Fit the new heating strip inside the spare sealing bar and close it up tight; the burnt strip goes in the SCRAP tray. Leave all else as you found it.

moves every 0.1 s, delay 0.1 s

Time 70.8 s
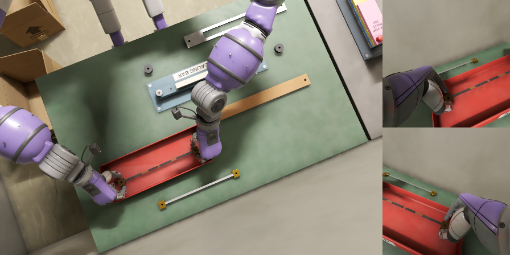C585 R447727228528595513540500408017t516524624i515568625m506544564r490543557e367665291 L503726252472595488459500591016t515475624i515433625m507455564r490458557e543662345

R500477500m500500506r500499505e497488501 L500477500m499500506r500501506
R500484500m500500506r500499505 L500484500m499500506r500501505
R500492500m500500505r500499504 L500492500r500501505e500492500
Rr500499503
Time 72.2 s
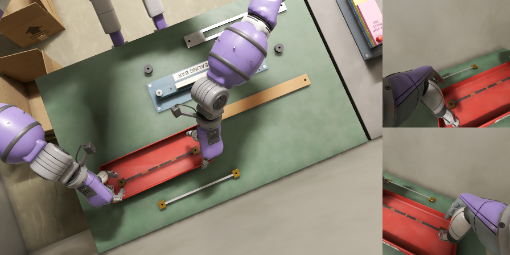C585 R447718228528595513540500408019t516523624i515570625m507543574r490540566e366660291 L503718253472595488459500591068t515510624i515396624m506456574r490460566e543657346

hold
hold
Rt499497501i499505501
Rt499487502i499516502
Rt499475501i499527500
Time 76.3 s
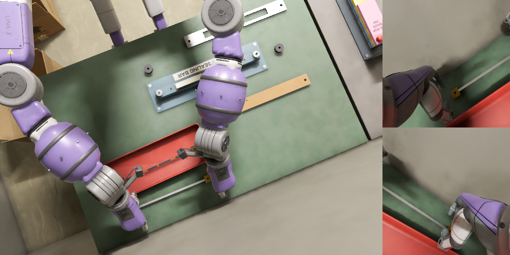C585 R461728209500600500538500408020t517522606i517572607m506543574r490540566e402665285 L518731232500600500462500592019t516477606i517428608m506457574r490460566e517667328

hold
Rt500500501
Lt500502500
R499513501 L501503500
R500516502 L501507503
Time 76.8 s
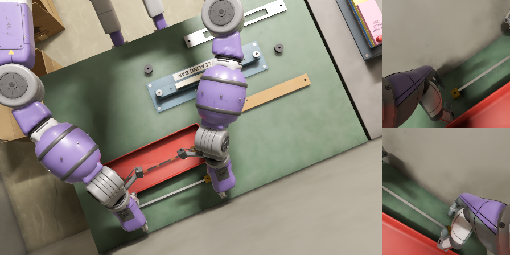C585 R461728209500600501538501408021t517522607i517572607m506543574r490540566e403665285 L518731232500600500462500593020t517478606i517428608m506457574r490460566e517667328

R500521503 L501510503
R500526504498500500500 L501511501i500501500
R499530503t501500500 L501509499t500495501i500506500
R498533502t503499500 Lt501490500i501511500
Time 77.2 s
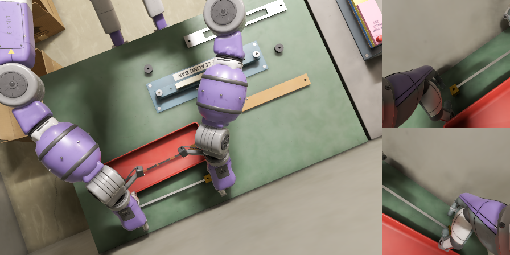C585 R462728209500600501539501408020t514523606i517572607m506543574r490540566e403665285 L519734234500600500462500592020t517477606i517428608m506457574r490460566e518669329

R498534501 Lt500499500i500502499
R500503497500500500500t505498501 Lt500497498i500503498m500500497r500500498
R500503497500500500500t506497502 Lt500495497i501504497r500500497
Rt505497502 Li501506498m500500497r500500497
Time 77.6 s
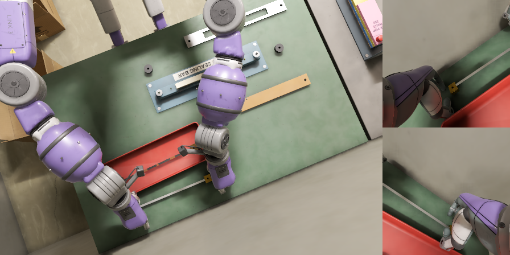C585 R462728210498600506539506408020t516523606i517572607m506543574r490540566e404665285 L518735233500600500462500592012t517473605i518435606m506456573r490460565e518669329

R501502499t501499500 Lt501495499m500500497r500500497
Lt501496500i501504500m500500497r500500497
Rt499500500 Lt501497500m500500497r500500497
Lt500497500i500504500m500500498r500500497
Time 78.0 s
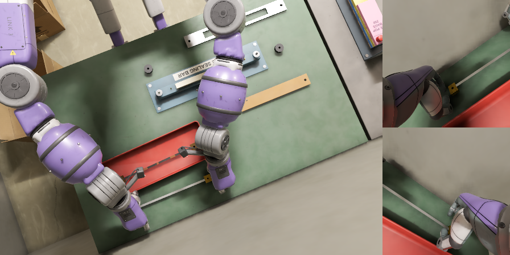C585 R462729209500600503539503408021t518521606i517572607m506543574r490540566e403665285 L519735233500600500462500592001t518465604i519441605m506457569r490460561e518669329

R499502498t499501500i500499500 Lt500499500i500501500r500500499
R497501496498501499500t500504499i501496499m500500498r500500498 L500499500t500506501i499495501m500500502r500500503
R497501494497501499500t500507498i501493498m500500497r500500497 L500498500t499512502i498488502m500502504r500500506
R497499494497500499500t500508498i501493498m500500497 L500497500t499512502i498488502m500502504r500500506
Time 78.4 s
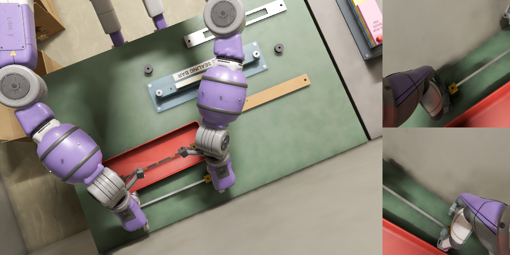C585 R462729208500600502538501408018t517523606i517570607m506544573r490540565e403666285 L519735233500600500462500592003t518466604i519440606m506457568r490460561e518668329

R496500494498500500500t499499501i499502501m500500502r500500502 L500498500t499508502m500499505
R494502495 L500498500
R495504496499500500500 L498498499
R494505497 L495497498
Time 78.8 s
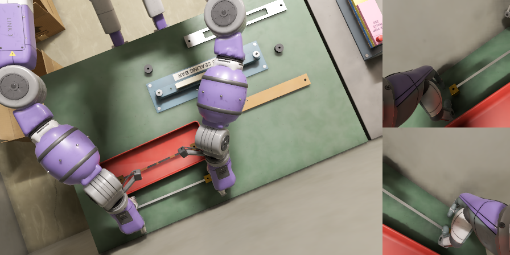C585 R460730206500600499538499408017t516525606i517569607m506543574r490540566e403667285 L518733233500600500462500592018t517476607i517430607m506456574r490460566e518668329

R495505498 L492497497
R495505500 L490497497
R496504502 L490498497
R497502504 L491498497
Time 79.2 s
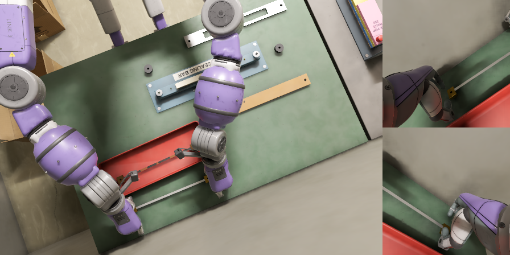C585 R458731205500600498538498408018t516524607i517570607m506544574r490540566e401668285 L515732232500600500462500593018t517476607i517430607m506456574r490460566e516667328

R498501505t501500500 L494498498
R498501505
Rt501499500
R499501502
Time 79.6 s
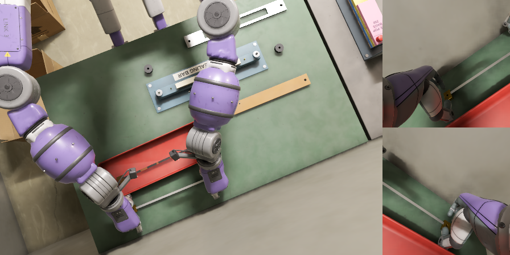C585 R457732207500600498538498408018t517524606i517570607m506544574r490540566e398667285 L513731231500600500462500592018t517476607i517430607m506456574r490460566e515667327

hold
hold
L500501500
R498503499501500500500 L499504499
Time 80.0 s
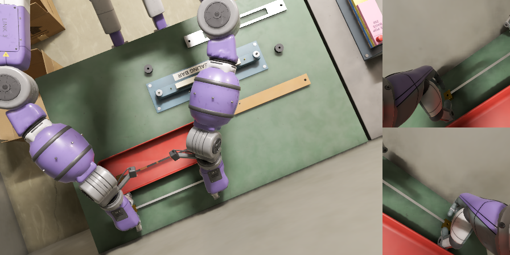C585 R457732207500600498538498408018t517523606i517570607m506544574r490540566e398667285 L513731231500600500462500592018t517476607i517430607m506456574r490460566e515667327

R496505498 L499507499501499500500
R497507499 L499508499
R499506500 L500507499
R500505500 L500505500
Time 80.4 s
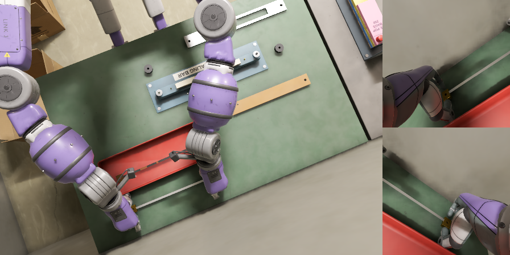C585 R455734207500600500538499408019t517523606i517570607m506544574r490540566e398668285 L513734231500600501461499592018t517476607i517430607m506456574r490460566e512670327

hold
Rt499500500
Rt500503500i500498500 Lt500497500i500502501
Rt500505500i500496500 Lt500495500i500504501
hold
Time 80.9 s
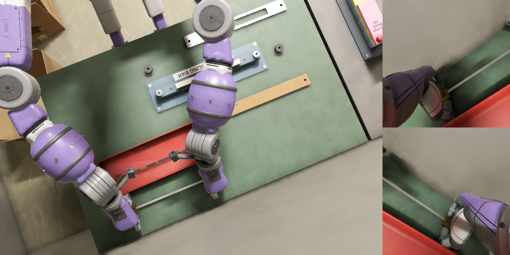C585 R456734207501600499538499408017t517524606i517569607m506544574r490540566e398669285 L513734231500600500461500592017t517475607i517431607m506456574r490460566e512670327

Ri500496501 Li501505501
Ri500496501 Li501505501
Rt500502501i500496501 Lt501499500
Rt500502500i500496500 Lt501498500i499500500
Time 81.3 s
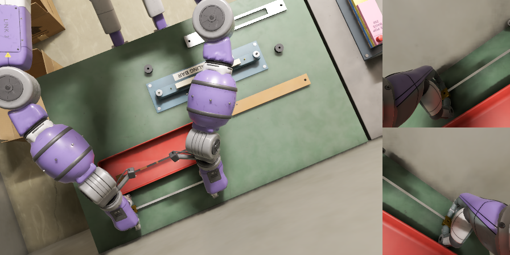C585 R456734207501600499538499408011t517528606i518565607m506544574r490540566e398669285 L513734231500600500461500592010t517471607i518436608m506456574r490460566e512670327

Ri500499500 Lt500499499i500502499m500500499
Rt500501499i500498499m500500499r500500499 Lt500497498i501505498m500500497r500500497
Rt501504498i501495498m500500497r500500497 Lt500494497i501507497
Rt501506497i501493497 Lm500500497r500500497
Rm500500497r500500497 Lt500493497i501508497m500500497r500500497
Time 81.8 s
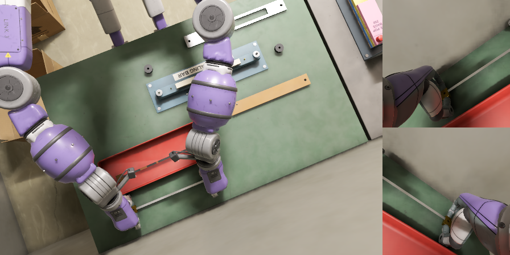C585 R456734207501600499538499408009t517530606i518563607m506544572r490541564e398669285 L513735231500600500461500592009t517470606i518437607m506456571r490460563e512670327

Rt500507497i501492497m500500497r500500497 Lt501493497m500500497
Rm500500497 Lm500500497r500500497
Rm500500497r500500497 Lm500500497r500499497
R500501500m500500497r500500497 L500501500
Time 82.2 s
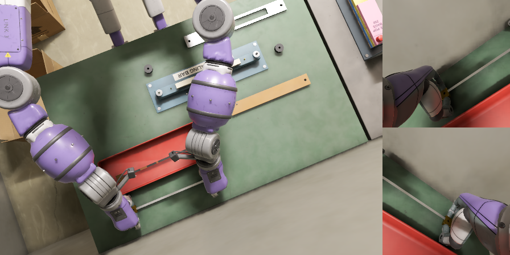C585 R456734207501600499538499408008t517530606i518563607m506544568r490541561e398669285 L513734231500600500461500592008t517470606i518437607m506456568r490459560e512670327

R500495500 L500495500m500500497r500499497
R500488500t501506497m500500497r500501497e498490499 L500488500
R500479500e496485499 L500478500m500500497r500499498
R500472502 L500472501
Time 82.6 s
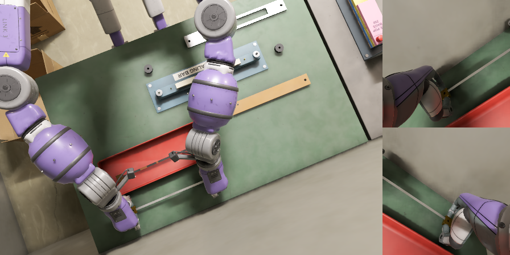C585 R456730207500600499538499408008t517530606i518563608m506544565r490541557e397665285 L513730231500600500461500592008t517470606i518437608m507456564r490458557e514667327

R502467508m500501498r500501499 L502467508
R506464517500500501500 L506464516500500499500e531469514
R511474532 L511473532
R515486547500500501500 L514486547501500499500
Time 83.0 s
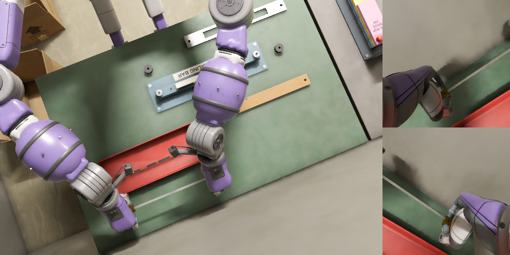C585 R458717214500600499538499408009t518530606i518563608m506545563r490542556e391657285 L515717238501600500461501592008t517470606i518437608m507456563r490458556e526656332

R517497554500500502500e484486503 L516497555
R517499555e491487502 L517499556501500499500
R518500555 L517501556
R517500555500500501500 L517500556502500499500e535491541
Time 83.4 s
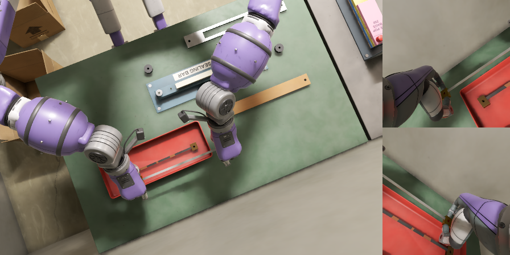C585 R464716236498600498538499408009t518530606i518563608m506545563r490542556e386652286 L522716260503600500461501592008t517470606i518437608m507456563r490458556e545650349

R517501555 L517501555e531493542
R517501555501500502500e504497499 L516500555e528495544
R518501555e516495498 L517501556502500499500e526499546
R518501555500500502500e521495498 L517501555e523501549
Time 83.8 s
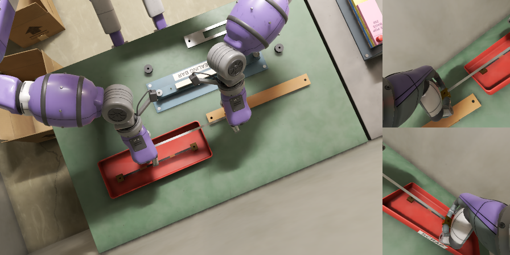C585 R471716259496600498538500408009t518530606i518563608m506545563r490542556e389651285 L528716283504600502461500592008t517470606i518437608m507456563r490458556e557648367

R518499554e526494499 L517500554501500499500e520502552
R518501555500500501500 L517501555501500499500e517505555
R518500555500500501500 L517501556e513507559
R517502554500500502500 L517502554502500499500
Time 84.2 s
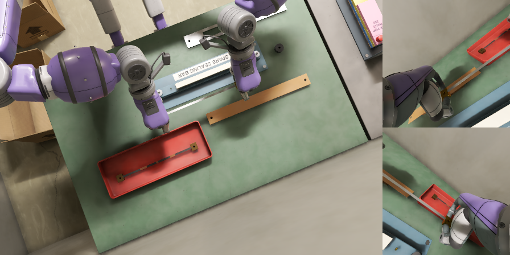C585 R478716281495600496538499408009t517530606i518563608m506545563r490542556e400648285 L535716306506600502461501592008t518470606i518437608m507456563r490458556e564650390

R516508550 L515508550
R513512540 L512513540
R509517525 L508517525
R504516509e511507501 L503516509
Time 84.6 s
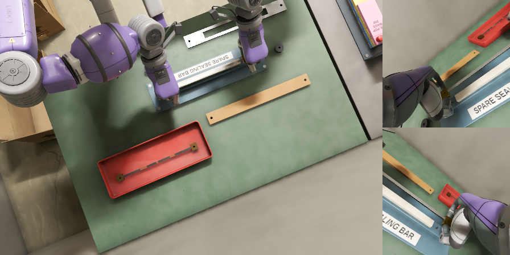C585 R483720298494600496538499408009t517530606i518563608m506545563r490542556e413652286 L541720323506600503461500592008t518470606i518437608m507456563r490458556e565656409

R501510501 L500510501
hold
Lt500494497i502509496m500499499r500499499
hold
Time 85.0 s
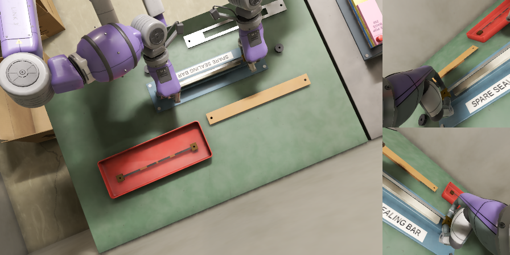C585 R483723298494600497538499408009t517530606i518563608m506545563r490542556e414653286 L541723323506600503461499592008t518470606i518437608m507456563r490458556e565657409

L500501499
R500502500 L500502499
R500503501 L500503500
R500504502 L500505500
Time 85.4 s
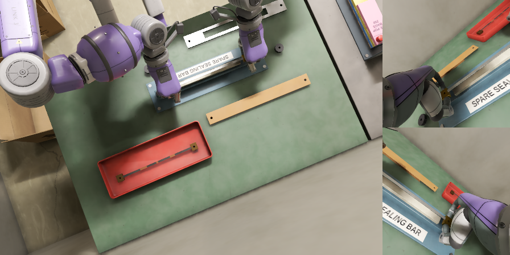C585 R483724299494600497538499408009t518530606i518563608m506545563r490542556e414653286 L541723323506600503461499592009t518470606i518437608m507455562r490457555e565657409

R500505501 L500506500
R500506500 L499506500
R500505500 L499505500
R500505500 L500505500
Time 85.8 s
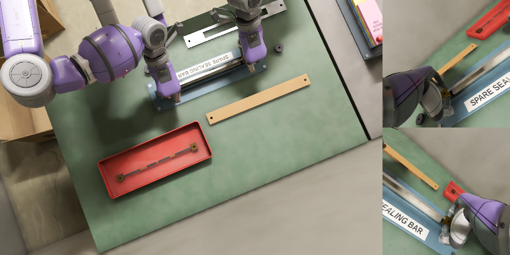C585 R483726299494600497538499408009t518530606i518563608m506545563r490542556e415655286 L541726323506600504461499592009t518470606i518437608m506455562r490457555e565658408

R501504500 L500505500
R501503500 L500504499
hold
L500502500500500500500
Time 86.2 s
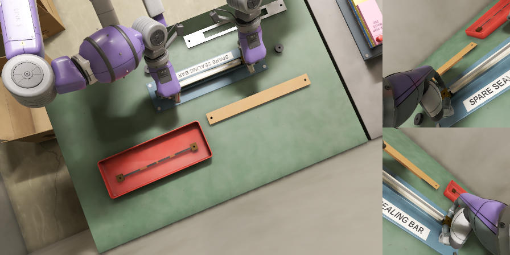C585 R483727299494600497538499408009t518530606i518563608m506545563r490542556e415655286 L541727323506600503461500592009t517470606i518437608m506455562r490457555e565658408

R500500500 L500500500
hold
hold
hold
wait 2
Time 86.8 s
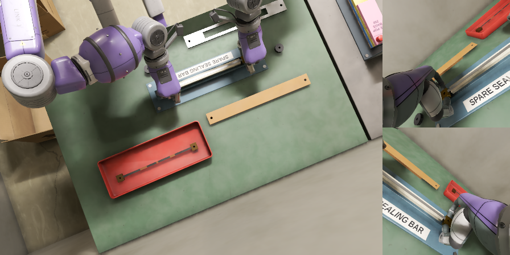C585 R483727299494600497538499408009t518530606i518563608m506545563r490542556e415655286 L541727323506600503461500592009t518470606i518437608m507455562r490457555e565658408

Rt500504499i501495498 Lt500496499i501506498
R500499500t500501500i500499500 L500499500t500499500i500501500
Rt500499500i500501500 Lt500501500i500499500
R500498500t500498500i500502500 L500498500t500502500i500498500
R500494500t500497500i500502500 L500494500t500503500i500498500
R501487500t500497500i500503500 L500488499t500503500i500498500
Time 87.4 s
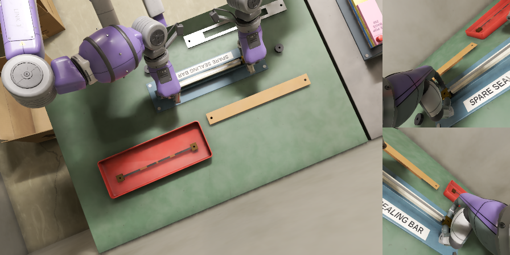C585 R483725299494600497538499408012t517528606i518565608m506545563r490542556e414655286 L541726323506600503461499592012t517472607i518435608m506455562r490457555e565658408

R504478499t499494500i499506499m500499503r500499503 L503478498t499507500i499493499m500501503r500501503
R510471497501500499500t500498500i500502500m500500506r500499505 L508471494t500501499i499497499m500502507r500503506
R526475492502500496500t499494500i499506500m500500506r500499505 L522475485498500505500t499505500i498493500m500501509r500502507
R542485487503500493500t499493500i499508500m500500506r500499506e516497504 L536484476496500509500t499507500i499492500m500501507r500502506
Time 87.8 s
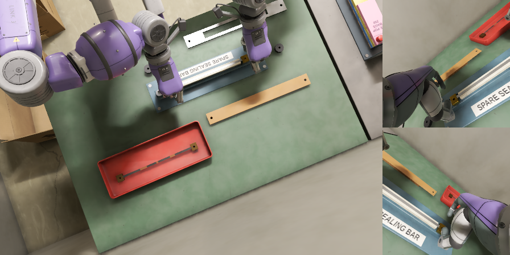C585 R488715297496600498538500408018t517524607i517570608m506544568r490541561e415650287 L544716320504600502461499592017t517476606i517430607m507457568r490459561e565656410

R552495484504500492500m500499505r500499505e524502506 L545493470495500511500i499493500m500500505r500500505
R555498483503500491500m500499504 L547500468495500511500
R554500484503499491500t500498500 L544510470495500512500m500499502r500500502
R554502484503499491500r500500501 L541519473494500512500e502501479
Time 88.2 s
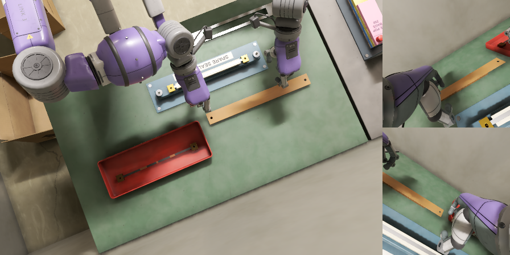C585 R510714291507600503538500408028t516517607i516577608m506543573r490540565e426653290 L562715307487599496462499592028t516483607i516423608m506457573r490459565e565656406

R552510484504500491500m500500501 L531530480e501502478
R549519485504500490500 L520538487
R536531489502500493500 L509534494
R523538493e514540511 L502523498
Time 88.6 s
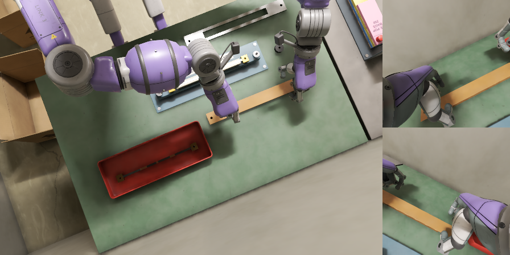C585 R530720286518598509539501408029t516517607i516577608m506543574r490540566e437662294 L571728301481598492462500592029t516484607i516423608m506456574r490460566e565658398

R511534498e507541509 L500511501
R503524500e501533506
R500511500 L500500500
hold
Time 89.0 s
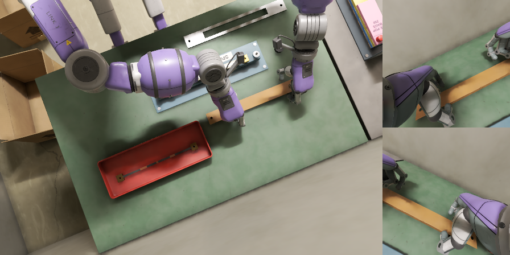C585 R533731285519598508539501408029t516517607i516577608m506543574r490540566e439675297 L571731301481598492461500592029t516484607i516423608m506456574r490460566e565658398

R500501500
hold
R500501500 L500501500
R500504500 L500504500500500501500
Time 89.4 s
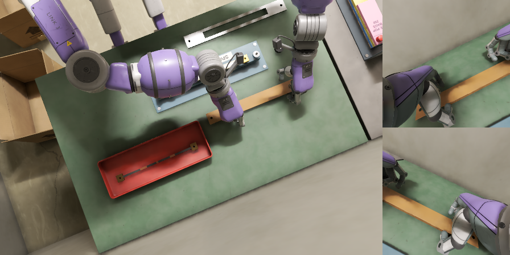C585 R533731285519598508539500408029t516517607i516577608m506543574r490540566e438675297 L571731301481598492461500592029t516484607i516423608m506456574r490460566e565658398

R500508499e499511502 L500508500
R500510499e498515503 L500510500
R500510500e498513503 L500510500
R500505500 L500505500
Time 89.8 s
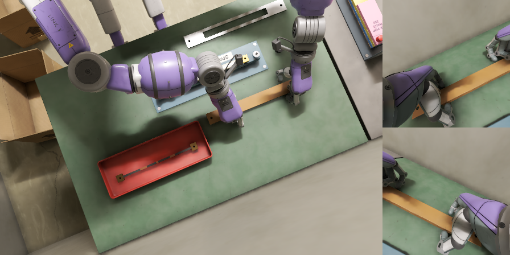C585 R533734285519598508539500408029t516517607i516577608m506543574r490540566e438679298 L572734301481598492461500592029t516484607i516423608m506456574r490460566e565659397

hold
hold
Rt500505500i500495500 Lt501495500i501505500
hold
hold
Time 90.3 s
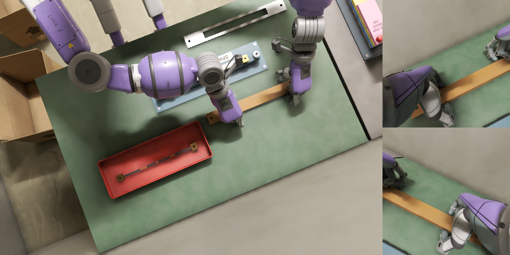C585 R533734285519598508539500408024t516520606i516574607m506543574r490540566e438679298 L571734301481598492461500592024t517481606i517427608m506456574r490460566e565659396

Ri500495500 Lt500497500i500505500
Rt500502500i500495500 Li500505500
Rt500502500 Lt500498500
Rt500498500i500499500 Lt499501500i500501500
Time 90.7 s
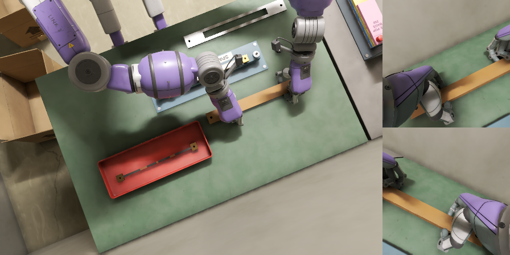C585 R533734285519598508539500408021t517520606i517569607m506543574r490540566e438680298 L571734301481598492461500592021t517479606i517431608m506456574r490460566e565659396

Rt500502500i501498499m500500499r500500499 Lt500497499i501503498m500500498r500500498
Rt500505499i501495498m500500497r500500497 Lt500494498i501506497m500500497r500500497
Rt500507499i501494498 Lt500493499m500500497
Rm500500497r500500497 Lt500493499i501508498m500500497r500500497
Rt500507499i501492498m500500497r500500497 Lm500500497r500500497
Rm500500497 Lt500493498m500500497
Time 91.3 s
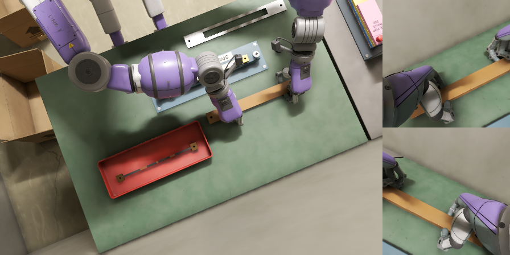C585 R532734285519598508539500408019t517522606i517569607m506543571r490540563e438680298 L571734301481598492462500592019t517478606i517431607m507456570r490460562e565659396

Rt500507498i501491497m500500497r500500497 Lm500500497r500500497
Rm500500497r500500497
R500500499 L500499500m500500497r500499497
R500494499m500500497r500501497 L500493500
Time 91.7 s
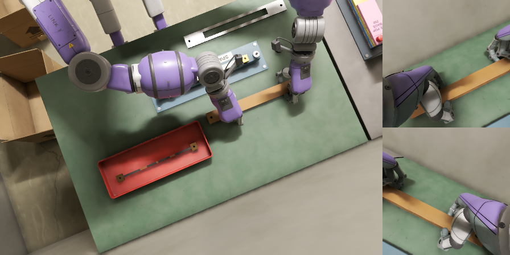C585 R533734285519598508539500408019t517523606i517569608m506543567r490540559e438679298 L571734301481598492462500592019t517477606i517431608m507456567r490460559e565659397

R498482500 L498481501t500495498i501508497m500500497r500499498
R493467503t500504499i501493498m500500497 L494467503t500497499i501505498r500499499
R483461508t500502499i501495499m500501498r500502499 L484461507t500498499m500499499r500498499
R471465513m500501499r500501500e473482483 L471464513r500499500
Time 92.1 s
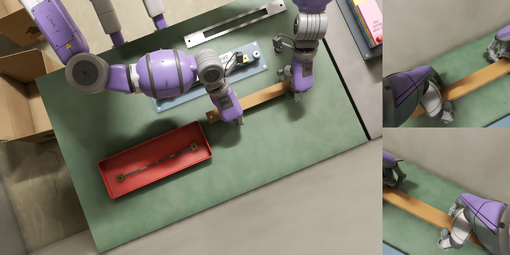C585 R531727285519598508539500408019t517523607i517569608m506543564r490541557e437676297 L570727302481598492461500592019t517477607i517431608m507456564r490458557e565658400

R460475517i501495498m500501501 L460474518m500500501r500500501
R452486521t500504499i501494498m500501501 L453486521t500497499
R450495522t500504498i501493497m500501500 L451496522i501506498m500500499
R449499523t500505498i501492497r500501500e460501489 L449499523t500495498i501507497r500499499
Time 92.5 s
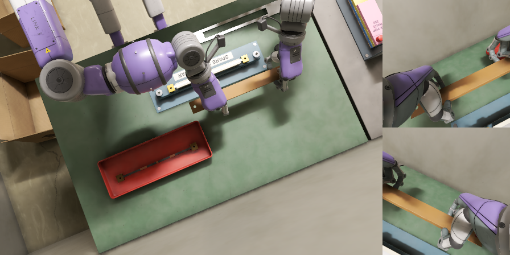C585 R514716293520598508539500408019t517523607i517569608m506545564r490542557e420672289 L553716310481598492461500592019t517477607i517431608m507456564r490458557e565657411

R452503521t500506498m500500499e464501492 L452502521i501508497
R456506520t500507498i501491497r500501499e467503494 L456505519500500501500t500494498
R467510515 L467510514i501509497
R483513508 L483512507i501508497
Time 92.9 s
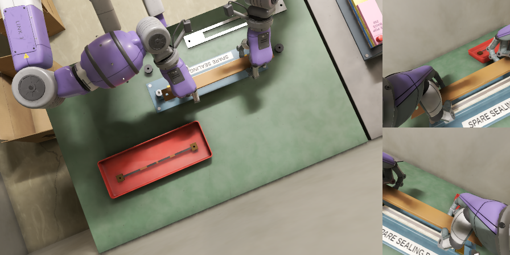C585 R495717301520598508539499408019t517523607i517569608m506545563r490543556e407673286 L534717318481598491461500592019t517477607i517431608m507455563r490457556e564659413

R494513503t500506498i501492497 L495512502t500497498i501505498
Rt500503499i501495498 Lt500498499
Rr500499501 Lm500500501r500501501
Rm500500501 Lm500500502
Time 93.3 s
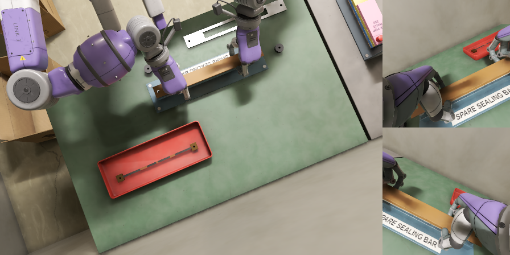C585 R492721303519598508539500408019t517523607i517569608m506545563r490543556e406675286 L531721319480598492461500592019t517477607i517431608m507455563r490457556e564659413

Rt500502498r500499502
R501501500m500500502 L500501500
R501503500 L500502501
R500504500 L500504501
R500505500 L500505500
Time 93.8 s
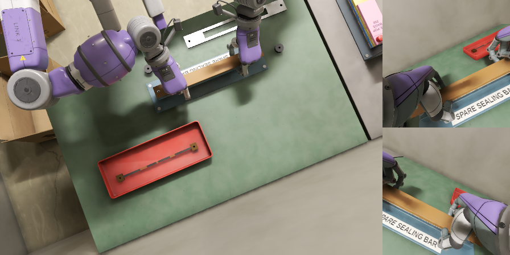C585 R493722303519598508539500408019t517523606i517569608m506545565r490542558e406676286 L531721319480598492461500592019t517477607i517431608m507455565r490458557e564659413

R500505500 L500506500
R500505500 L500505500
R500505500 L500505500
R500505500 L500506500
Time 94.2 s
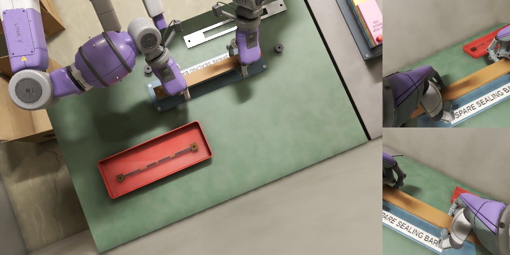C585 R492724303519598508539500408019t517523606i517569608m506545565r490542558e406677287 L531723319480598492461500592019t517477607i517431608m507455565r490458557e564660412

R500506500 L500506500
R500506500 L500506500
R500504500 L500504500
hold
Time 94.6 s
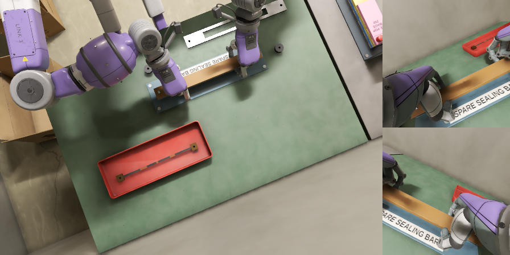C585 R493726303519598508539500408019t517523606i517569608m506545565r490542558e406679287 L531726319480598492461500592019t517477607i517431608m507455565r490458557e564660411

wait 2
Rt500501500i500497499 Lt499499499i500502499
R500499500t500500501i500499500 L500499500t499500500i500501500
Rt500499500i500501500 L500498500t500501500i500499500
R500498500t500498500i500502500 L500497500t500502500i500499500
